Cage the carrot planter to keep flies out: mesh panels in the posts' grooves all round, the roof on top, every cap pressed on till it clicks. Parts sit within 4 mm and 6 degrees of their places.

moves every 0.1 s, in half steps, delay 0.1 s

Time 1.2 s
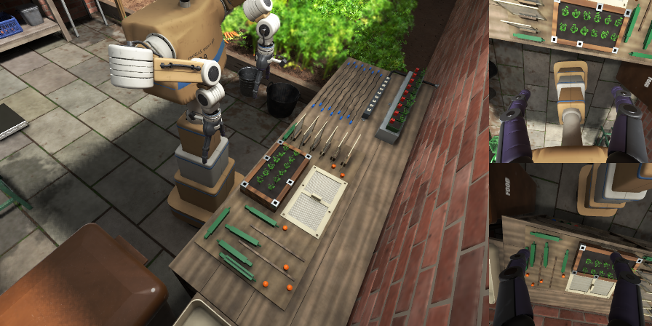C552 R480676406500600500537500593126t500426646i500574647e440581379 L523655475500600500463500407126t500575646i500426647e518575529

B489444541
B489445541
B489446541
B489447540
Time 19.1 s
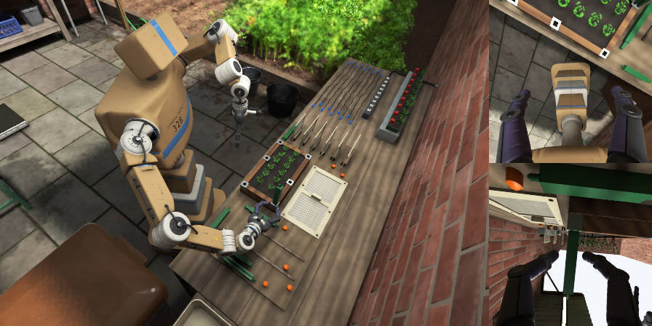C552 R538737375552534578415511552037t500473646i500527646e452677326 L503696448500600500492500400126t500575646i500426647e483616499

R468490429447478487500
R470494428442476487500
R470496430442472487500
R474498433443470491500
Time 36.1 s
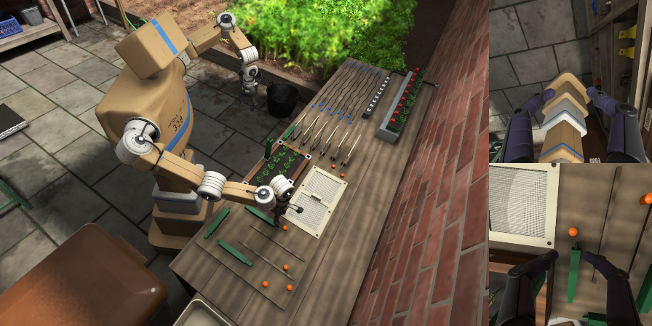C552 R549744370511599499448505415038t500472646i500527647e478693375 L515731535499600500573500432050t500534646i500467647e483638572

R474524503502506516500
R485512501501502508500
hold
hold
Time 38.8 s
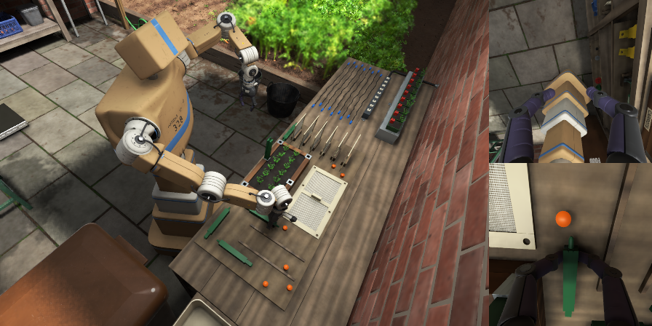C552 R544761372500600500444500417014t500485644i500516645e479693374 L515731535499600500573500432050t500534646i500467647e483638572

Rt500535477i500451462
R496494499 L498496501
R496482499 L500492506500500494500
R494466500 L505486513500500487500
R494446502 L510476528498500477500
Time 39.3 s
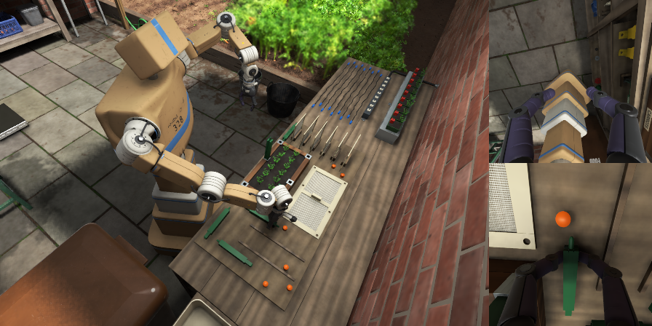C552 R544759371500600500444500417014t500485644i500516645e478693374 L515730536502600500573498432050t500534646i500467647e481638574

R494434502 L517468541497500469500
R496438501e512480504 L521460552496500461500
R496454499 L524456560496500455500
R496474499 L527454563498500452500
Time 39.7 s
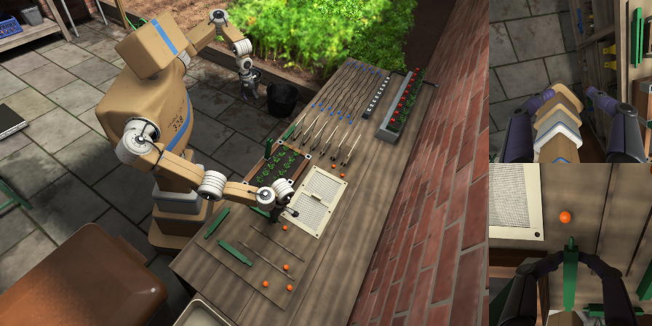C552 R544749372501600500444500417014t500485644i500516645e479692376 L519724543522598498571483432050t500534646i500467647e471639584

L529454562497500450500
L528456560496500453500
R496498499 L527456558496500453500
L524458555497500456500
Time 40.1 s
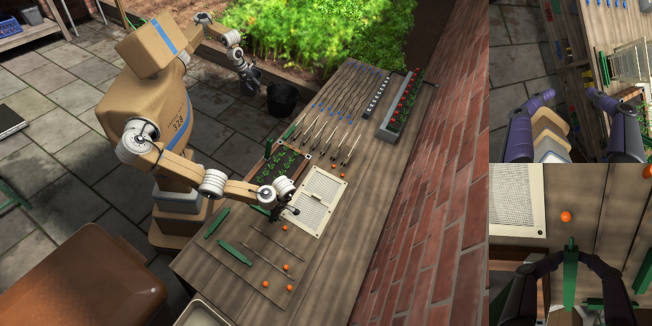C552 R544746372500600500444500417014t500485644i500516645e480691376 L527714558557582494558454433050t500534646i500467647e444653598

L521464548498498460500
L514474533500498470500
L507482519500500483500
L503490508499500492500
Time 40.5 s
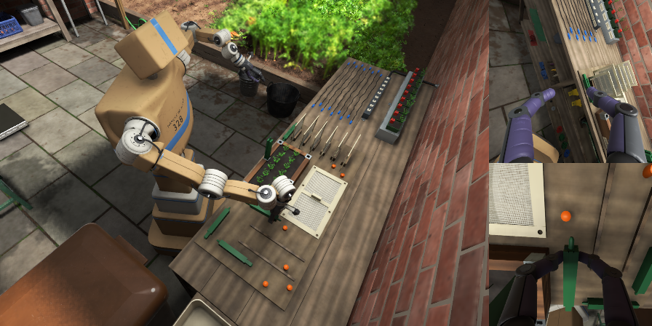C552 R544746372500600500444500417014t500485644i500516645e480691376 L532708568576565494546441434050t500534646i500467647e431662599

hold
hold
hold
hold
hold
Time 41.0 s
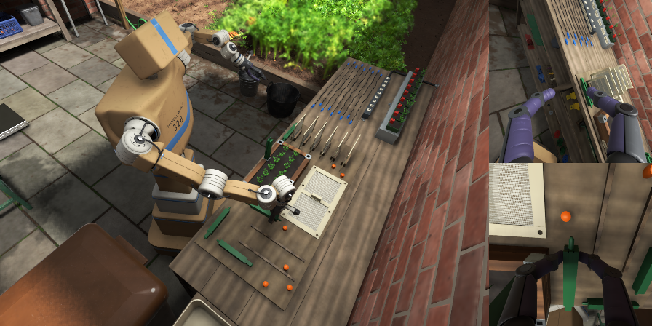C552 R544746372500600500444500417014t500485644i500516645e480691376 L533707568577564494545439434050t500534646i500467647e430663599

L497496497
hold
L497496497
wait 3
B501505494
B503512484
B505521472
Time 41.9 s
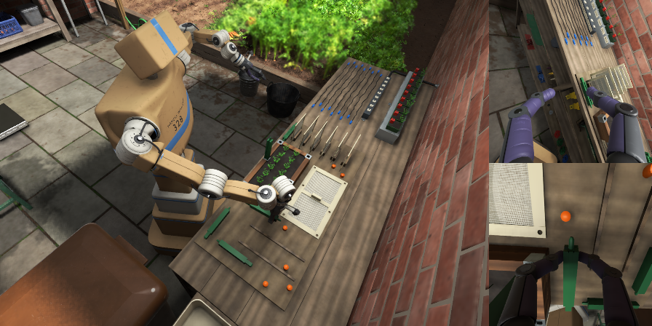C552 R543746371500600500443500418014t500485644i500516645e479691377 L534707567577563493544440433050t500534646i500467647e434663601

B507530461
B510538451
B512545441
B514550434
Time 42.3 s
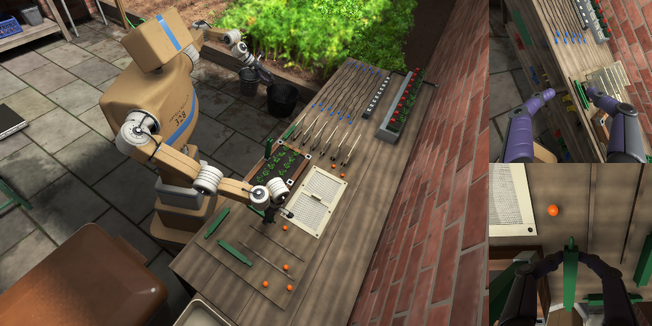C552 R536746369500600500434500425014t500485644i500516645e473691384 L552707565575564483535440429050t500534646i500467647e460663612

B515555428
B517559422
B517560422
B518562418
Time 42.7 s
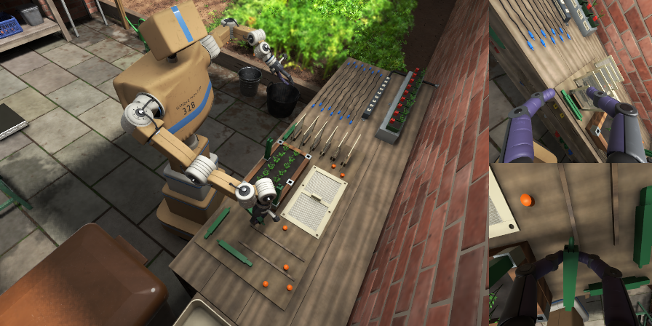C552 R524746369500600500419500441014t500485644i500516645e465691397 L582707557570564467519439423050t500534646i500467647e503663622

B518560421
B517559423
B516556427
B514550434
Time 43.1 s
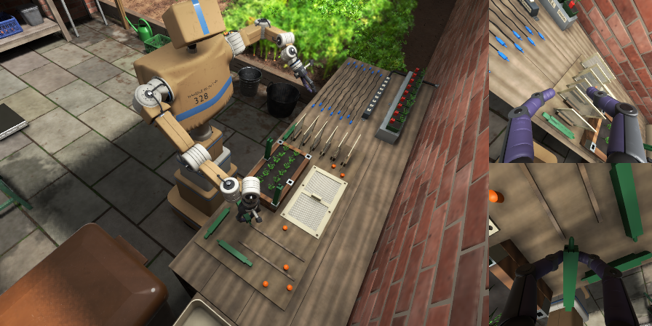C552 R513746370500600500409500459014t500485644i500516645e461691408 L608707542562564454503439420050t500534646i500467647e538662623

B512544442
B510538450
B507528463
B505521472
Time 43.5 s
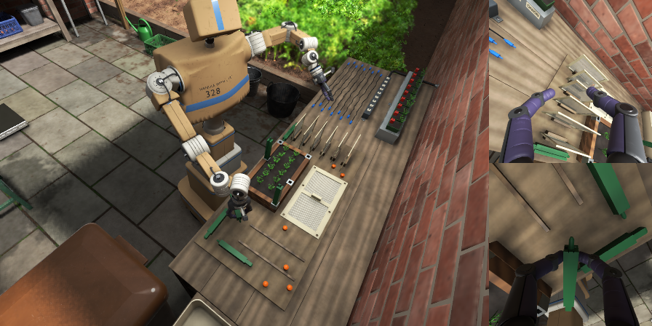C552 R503746373500600500403500477014t500485644i500516645e459691421 L628707525552564443488439421050t500534646i500467647e577662617

B503512485
hold
hold
hold
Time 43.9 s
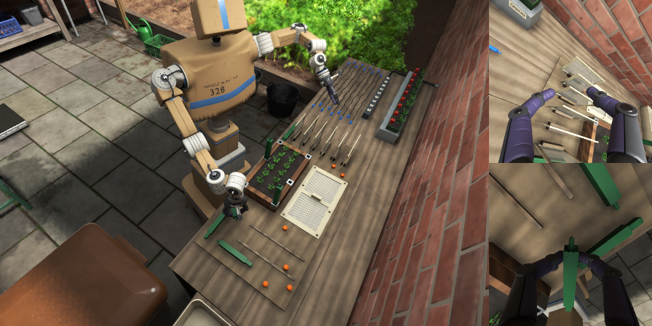C552 R501746374500600500402500481014t500485644i500516645e459691423 L632707521550564441485439422050t500534646i500467647e582663616

hold
hold
hold
hold
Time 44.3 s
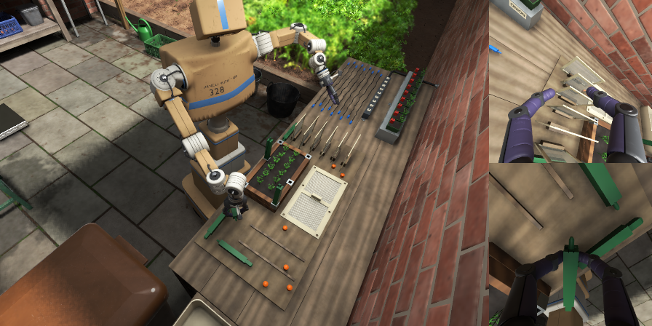C552 R501746374500600500402500480014t500485644i500516645e459691423 L632707521550564441485439422050t500534646i500467647e582663616

hold
R495484496498500499500
R495472487493502497500
R496466467480502491500
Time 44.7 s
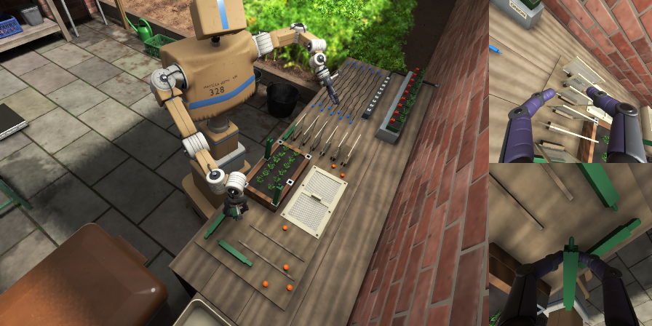C552 R501743373501600497402501481014t500485644i500516645e459691423 L632707521550564441485439422050t500534646i500467647e582663616

R494468446468502487500
R498470437458498485500e469534505
R504472440454492485500
R512470455452486484500
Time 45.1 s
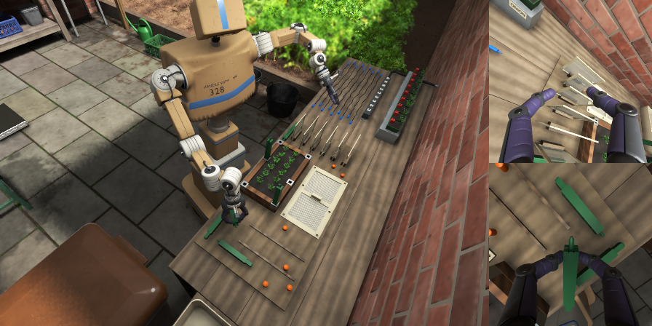C552 R502738362510596475402504480014t500485644i500516645e455695423 L632707521550564441485439422050t500534646i500467647e582663616

R518466466452482484500
R523464484452478484500e444538507
R529462498454476485500e438536506
R534462518457474484500e434528504
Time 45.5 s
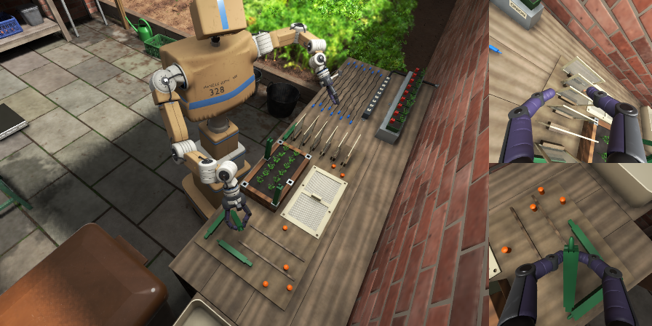C552 R508730355527578443407505462014t500485644i500516645e442705425 L632707521550564441485439422050t500534646i500467647e582663616

R537460535457470484500e423516495
R537458553457468482500e416502485
R537458568458468480500e416486476
R534458589461468480500
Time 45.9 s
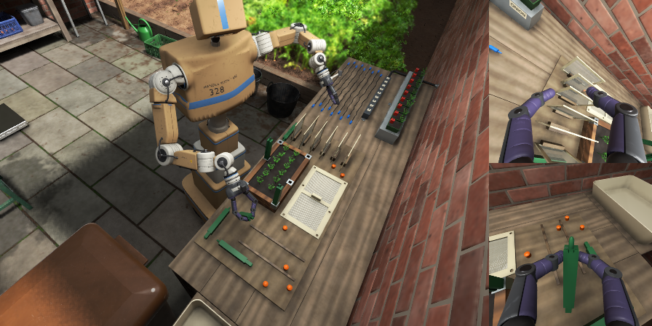C552 R517721365549553431418500442014t500485644i500516645e425706422 L632707521550564441485439422050t500534646i500467647e582663616

R526458605464468479500
R515458620465470475500
R500460622470472475500
R482464624473478472500
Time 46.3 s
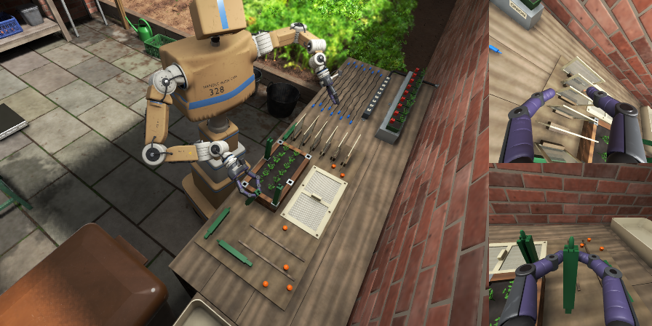C552 R522713386569530434431497427014t500485644i500516645e417703420 L632707521550564441485439422050t500534646i500467647e582662616

R468466620478484472500
R454476609482490472500
R449486591487494476500
R459504558492498483500
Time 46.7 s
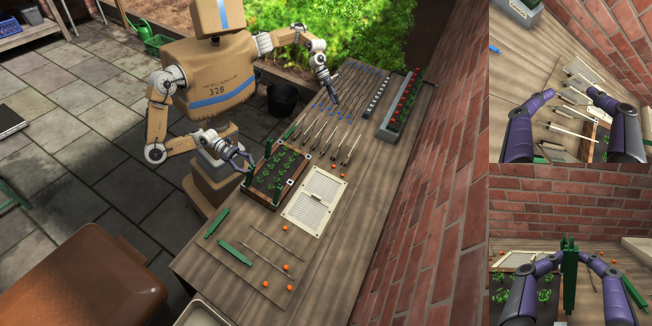C552 R513707412580505440440499420014t500485644i500516645e409714433 L632707521550564441485439422050t500534646i500467647e582662615

R477516529496502489500
R490514511
hold
hold
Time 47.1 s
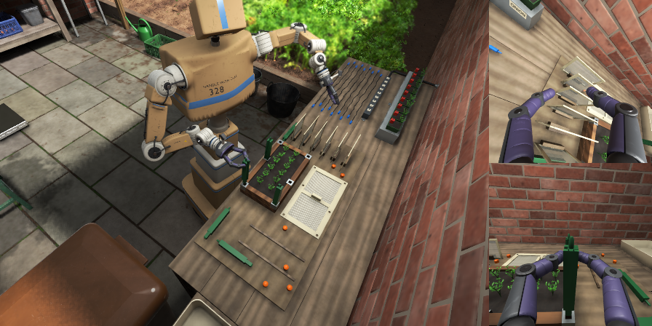C552 R511709416580500439439500420014t500485644i500516645e406716438 L632707521550564441485439422050t500534646i500467647e582662615

hold
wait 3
R497498496
Re503494488
hold
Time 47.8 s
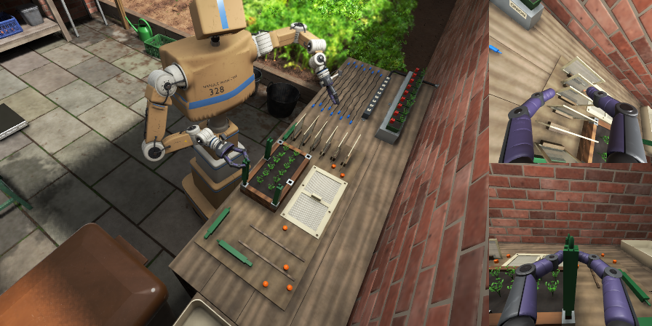C552 R511709416580500439439500420014t500485644i500516645e407716437 L632707521550564441485439422050t500534646i500467647e582662615

hold
hold
R497498501500496500500
R500504500500494500500
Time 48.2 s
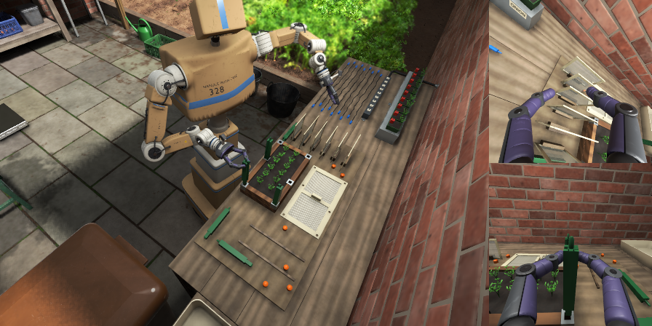C552 R511709416580500440440500420014t500485644i500516645e406715436 L632707521550564441485439422050t500534646i500467647e582662615

R498508499500494500500
R496508498500496500500
R497508501
R497508501
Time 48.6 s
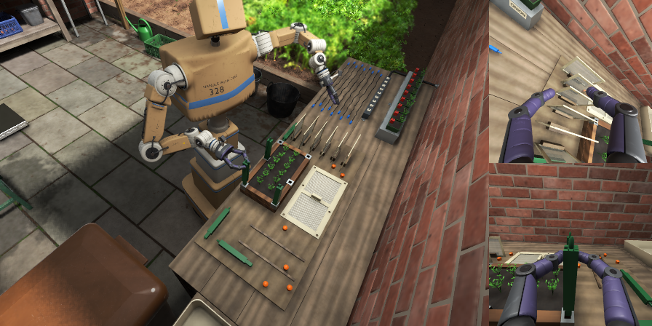C552 R511711415582500443443500418014t500485644i500516645e405714434 L632707521550564441485439422050t500534646i500467647e582662615

R497508501
R497508501
R497508501
R496508500
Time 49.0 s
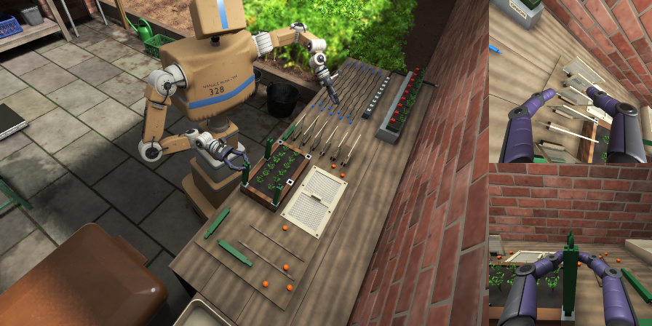C552 R511713416582500443443500418014t500485644i500516645e405714435 L632707521550564441485439422050t500534646i500467647e582662615

R496508500
R497508501
R498508499
R498508499
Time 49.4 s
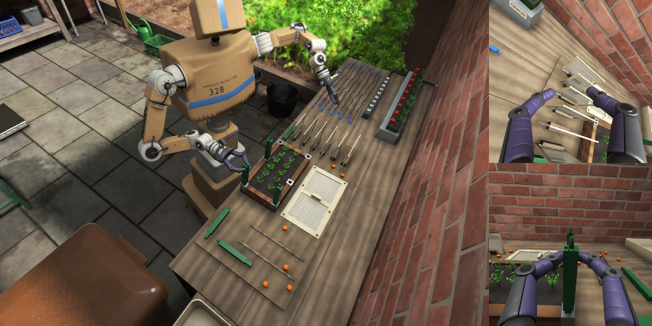C552 R511716416582500443443500418014t500485644i500516645e404714435 L632707521550564441485439422050t500534646i500467647e582662615

R497508501
R497508501
R497508501
R496508500
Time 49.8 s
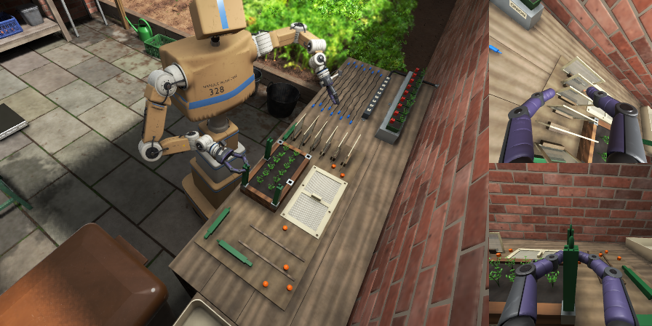C552 R511718415582500443443500418014t500485644i500516645e404714436 L632707521550564441485439422050t500534646i500467647e582662615

R496506500
hold
R497498501
hold
hold
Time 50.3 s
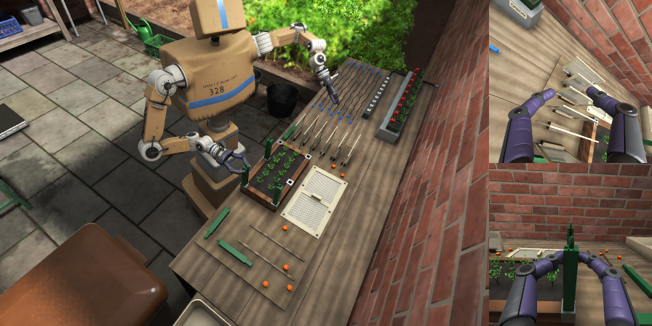C552 R511719415582500443443500418014t500485644i500516645e404714436 L632707521550564441485439422050t500534646i500467647e582662615

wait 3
Rt500534479i500452464 Lt500499500i500501500
Rt500518492i500473487 L492498498499498506500t500488500i500512500
Rt500499500i500500501 L486500493498498514500
Rt500498500i500502500 L475502486498494528500t500488500i500512500
Rt500496500i500504500 L465504479497490540500t500490497i500516495
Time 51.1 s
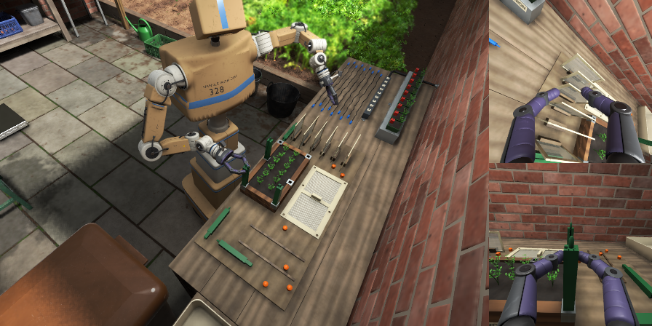C552 R511719416582500443443500418017t500483645i500517646e404714436 L630708520546566441491438422030t500523646i500476647e583662615

Rt500492500i500508499 L457508473499486550500t500497500i500503500
Rt500489501i500509500 L454510472502482556500t500489496i500517494
Rt500492501i500507501 L454510472506478558500t500502501i500496502
Ri500503501 L453510473509476555500t500503501
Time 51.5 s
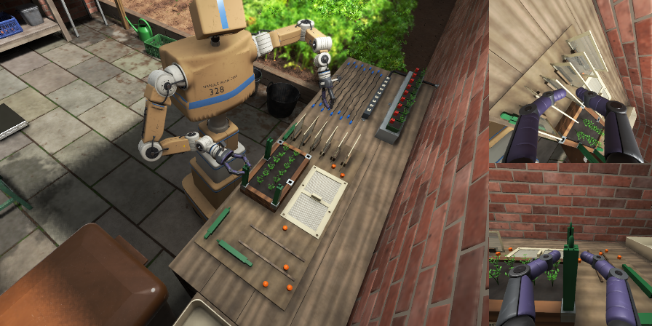C552 R511719415582500443443500418036t500473646i500526646e404715436 L620711514522581446527442423006t500513644i500490644e592652604

L453512473512472554500i500491503
L454514472516470551500
L454518470520468551500e527460420
R496498500 L456520471522468548500
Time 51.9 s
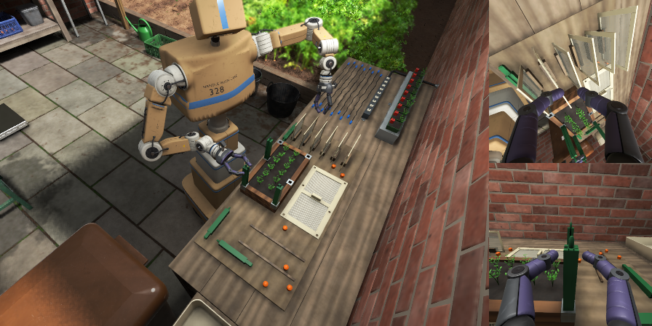C552 R511719415582500443443500418038t500472646i500527647e404714436 L610715508499591458562468428021t500519646i500482646e598644589

R486498507 L459520474523468541500
R474496517 L463524480523470535500
R467494524 L474522485518478524500
R460494523497500501500 L484520492509488513500
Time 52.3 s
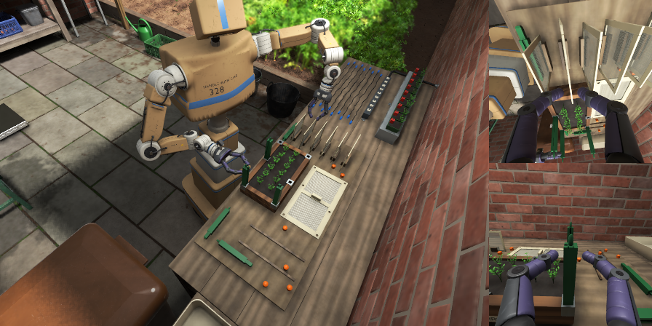C552 R507719418582501443443500418038t500472646i500527647e401714438 L603720504482594471581497441021t500519646i500482646e601642575

R447490515490500507500 L490510498
R433492502480500515500
R414506477464500525500 L497496501500500500500
R403524457450500532500
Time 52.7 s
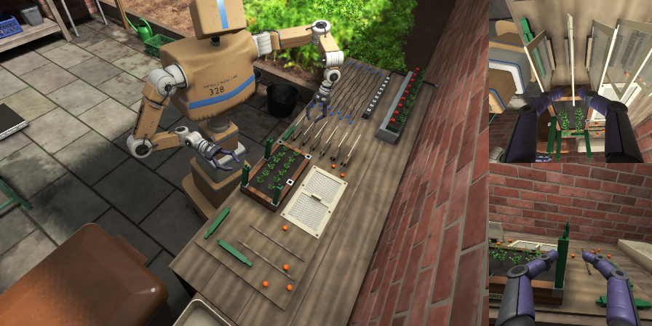C552 R493718418582501443444481419038t500472646i500527647e388708437 L602722503480594472582500442021t500519646i500482646e601642574

R397536445443500537500 L498498499
R400542440441500541500e450432474
R411542441445500538500e468446478
R428538446454500532500
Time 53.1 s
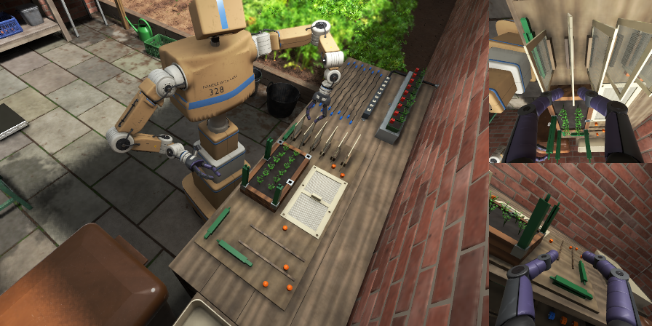C552 R473727406582500443456437436038t500472646i500527647e377693432 L602722503480594472582500442021t500519646i500482646e601642574

R447528462467502522500
R468516478480502515500
R486506491490502507500
hold
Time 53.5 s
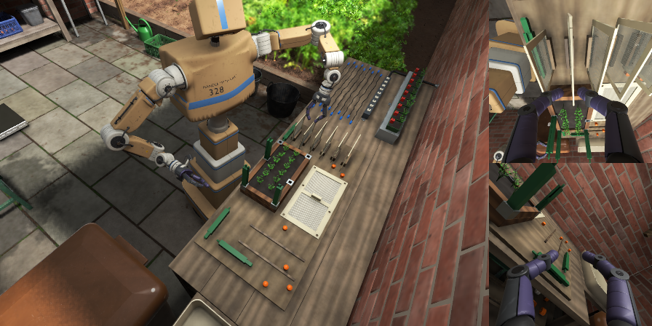C552 R465732400582500443465422449038t500472646i500527647e375691432 L602722503480594472582500442021t500519646i500482646e601642574

hold
R499498502500500500500
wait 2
R499496502
L501498503
hold
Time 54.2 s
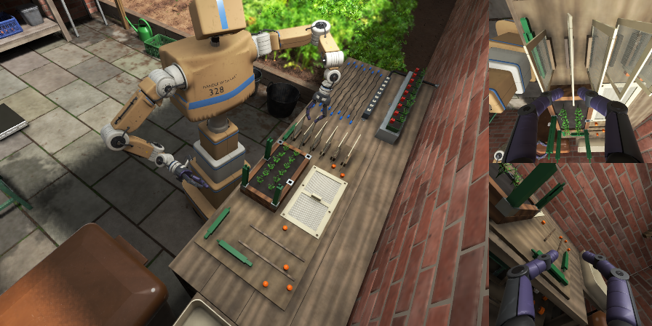C552 R465732400582500443465422449038t500472646i500527647e375691432 L602722503480594472582500442021t500519646i500482646e601642574

hold
hold
L502510501
L503526499501500503500
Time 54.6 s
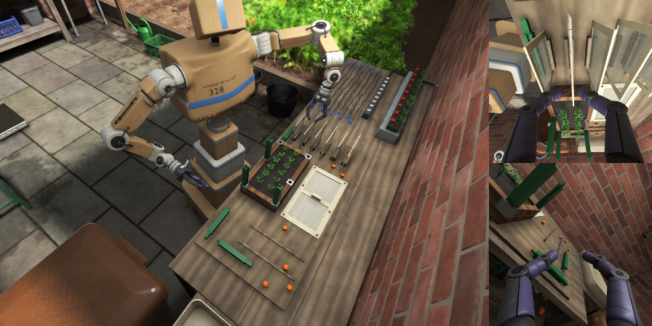C552 R465732400582500443464422449038t500472646i500527647e375691432 L602723503480594472582500442021t500519646i500482646e601643574

L504538497503500504500
L502540496503500504500t500496500i500505500
L500534500
L499526502t500496500
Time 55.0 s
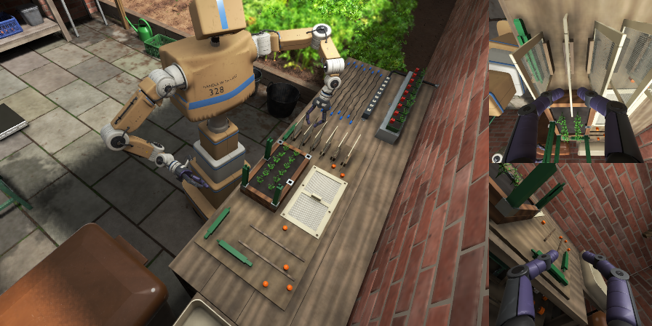C552 R465732400582500443465422449038t500472646i500527647e375691432 L603732502478594474582503442016t500517646i500484647e602646570

L499512502t500496500i500505500
Lt500496500i500505500
Lt500496500i500505500
Lt500496500i500505500
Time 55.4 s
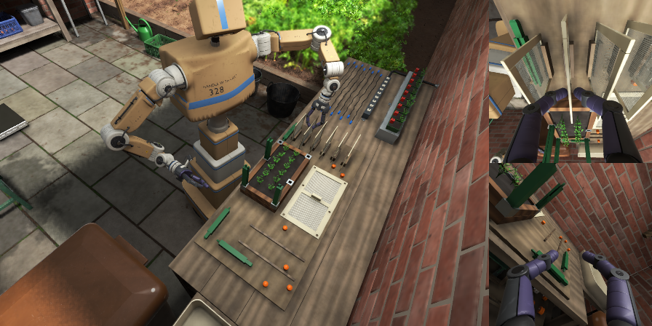C552 R465732400582500443465422449038t500472646i500527647e375691432 L603733502478594474582503442006t500512646i500490647e602647570

Lt500496500i500505500
Lt500496500i500505500
Lt500494497i500510495
Lt500479488i500531480
Lt500467476i500545460
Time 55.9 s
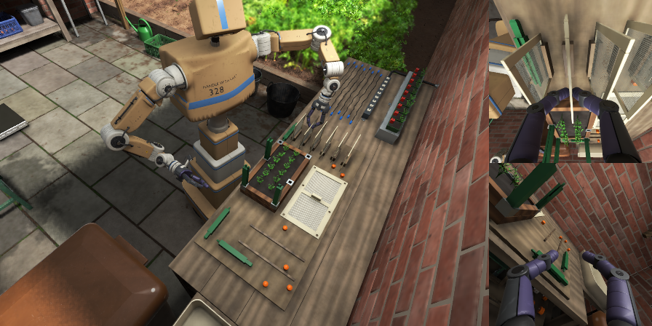C552 R465732400582500443464422449038t500472646i500527647e375691432 L603733502478594474582503442000t500509645i500494646e602647570

L499484502t500464473i500548455
L499468502
L497448501e497472507
L496430500e495466506
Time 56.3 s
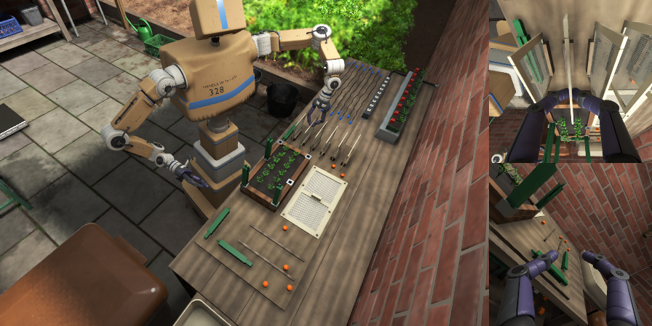C552 R465732400582500443464422449038t500472646i500527647e375691432 L603728502478594473582503442000t500507644i500494645e601644571

L488412492t500466475e493458501
L474402479e492456489
L453402463e489452471
L436406448e486450458
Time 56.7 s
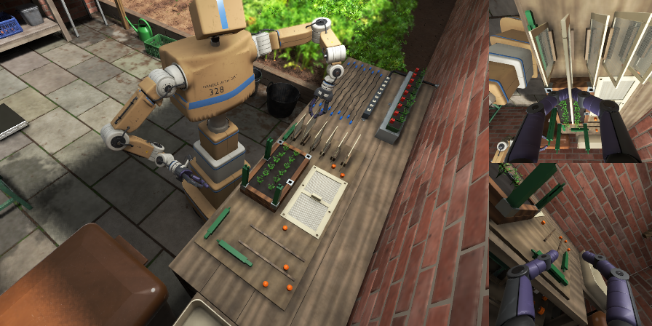C552 R465732400582500443464422449038t500472646i500527647e375691432 L598708498478594473582503442000t500507644i500494645e600635569

L425416438
L419424433
L416430430
L412436428
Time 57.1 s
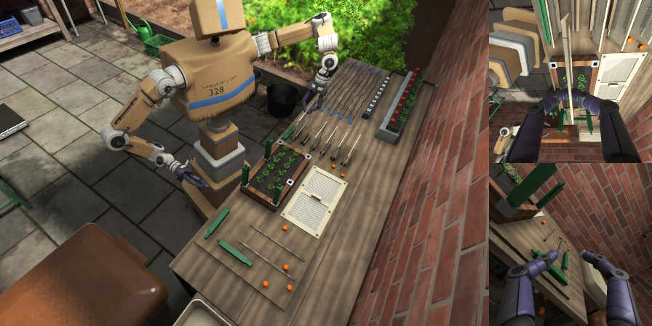C552 R465732400582500443464422449038t500472646i500527647e375691432 L581692484478594474582503442000t500507644i500494645e596626557

L410442427
L408446424
L409452424499502502500e448464418
L408454424e438464416
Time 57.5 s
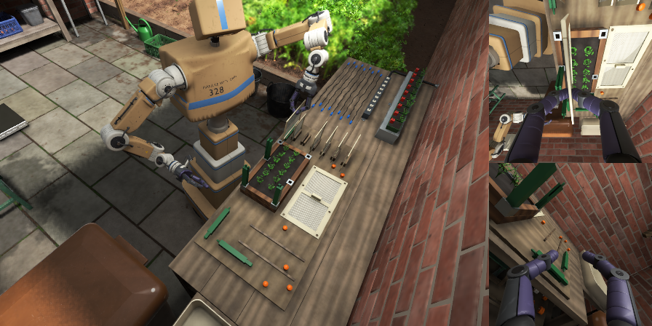C552 R465732400582500443464422449038t500472646i500527647e375691432 L562681467478594475581503442000t500507644i500494645e586618540

L406460423499500502500e431472417
L406466423499500502500
L407472421
L405478420
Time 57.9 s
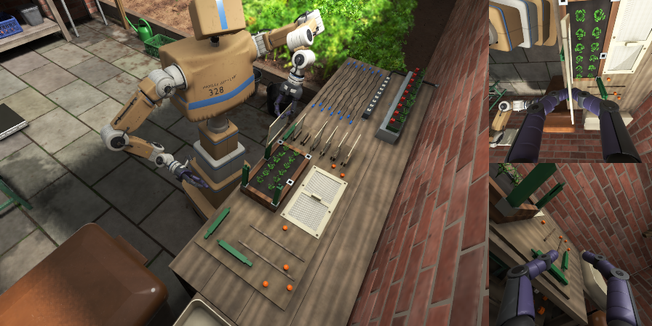C552 R465732400582500443464422449038t500472646i500527647e375691432 L542674450477594475581504442000t500507644i500494645e569612522

L414494429
L425508438
L452520462
L479522484
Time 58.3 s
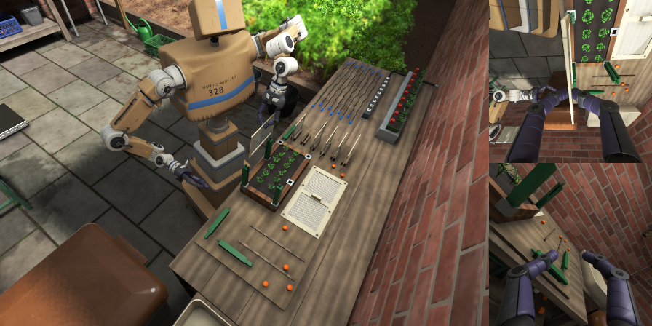C552 R465732400582500443464422449038t500472646i500527647e375691432 L527675437477594475581504442000t500507644i500494645e555613511

L496514498499500502500
L500504504
hold
hold
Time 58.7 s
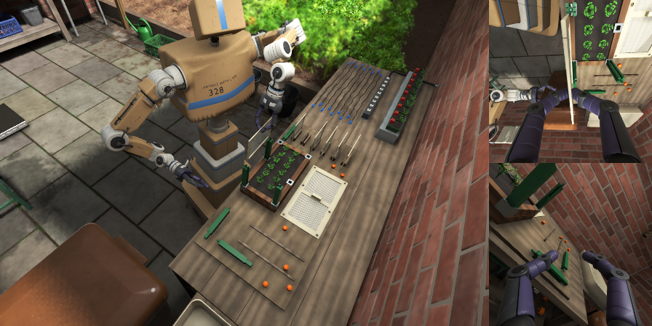C552 R465732400582500443464422449038t500472646i500527647e375691432 L526678436476594475581505442000t500507644i500494645e553616509

hold
hold
L502498505
L501498507
hold
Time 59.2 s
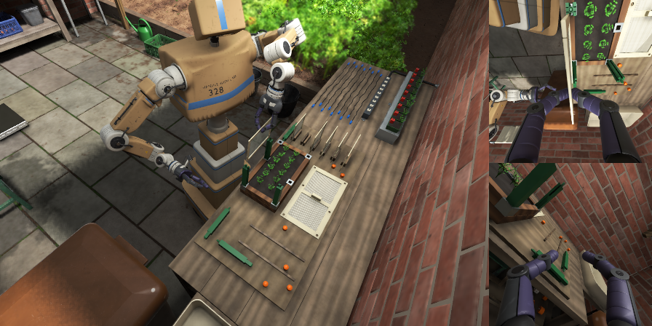C552 R465732400582500443464422449038t500472646i500527647e375691432 L526678436476594475581505442000t500507644i500494645e553616509

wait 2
L501498503498500499500
L502498501497502496500
L502500501
L501504503
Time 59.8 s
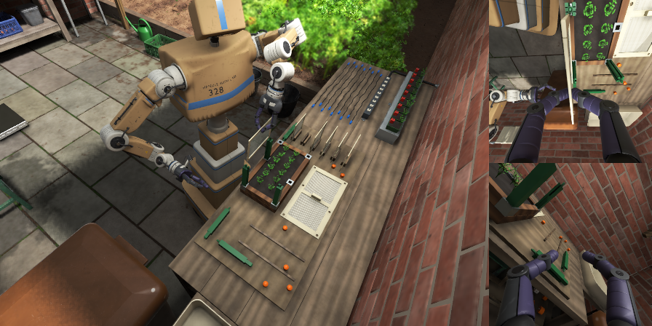C552 R465732400582500443464422449038t500472646i500527647e375691432 L526678436477594474581504441000t500507644i500494645e553616509

L500508504
L500508504
L500508504
L500508504
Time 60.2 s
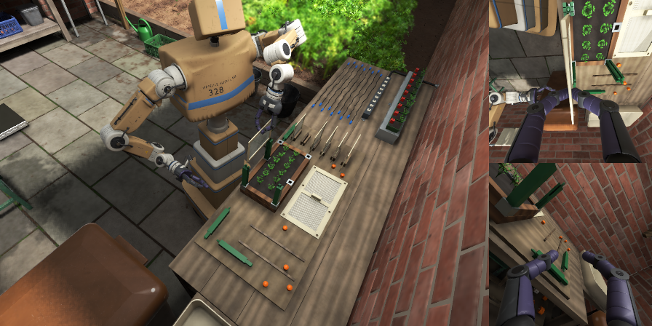C552 R465732400582500443464422449038t500472646i500527647e375691432 L526680435478594474580503441000t500507644i500494645e554617509

L500510504
L500510504
L500508504
L502508505
